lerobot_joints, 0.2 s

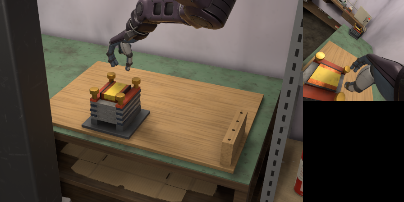R joints 35 39 -68 89 66 -40 -27, 439 -81 170, 0 -1 -100, 42 91 -1, 36, tips 13 15 104, 20 64 105, 6 64 105, -8 34 55, -18 33 50. Torso joints 932. Base. Camera -607 -414 700, 84 19 -51, 23 -97 1
{"j1.pos": 35.1, "j2.pos": 39.1, "j3.pos": -68.0, "j4.pos": 88.5, "j5.pos": 65.6, "j6.pos": -39.9, "j7.pos": -27.3, "grip.pos": 44, "thumb_x.pos": 12.6, "thumb_y.pos": 15.2, "thumb_z.pos": 104.5, "index_x.pos": 20.0, "index_y.pos": 63.6, "index_z.pos": 105.3, "middle_x.pos": 5.6, "middle_y.pos": 63.7, "middle_z.pos": 105.2, "ring_x.pos": -8.0, "ring_y.pos": 33.6, "ring_z.pos": 55.4, "little_x.pos": -18.1, "little_y.pos": 32.9, "little_z.pos": 50.2, "t1.pos": 932.2, "forward.pos": 0.0, "left.pos": 0.0, "turn_left.pos": 0.0}

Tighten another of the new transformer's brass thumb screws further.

{"j1.pos": 37.9, "j2.pos": 39.0, "j3.pos": -69.6, "j4.pos": 84.4, "j5.pos": 79.3, "j6.pos": -42.6, "j7.pos": -46.1, "grip.pos": 44, "thumb_x.pos": 12.5, "thumb_y.pos": 15.3, "thumb_z.pos": 104.5, "index_x.pos": 20.0, "index_y.pos": 63.6, "index_z.pos": 105.4, "middle_x.pos": 5.5, "middle_y.pos": 63.7, "middle_z.pos": 105.0, "ring_x.pos": -8.0, "ring_y.pos": 33.6, "ring_z.pos": 55.6, "little_x.pos": -18.0, "little_y.pos": 32.8, "little_z.pos": 50.3, "t1.pos": 932.2, "forward.pos": -0.1, "left.pos": -0.1, "turn_left.pos": 0.0}
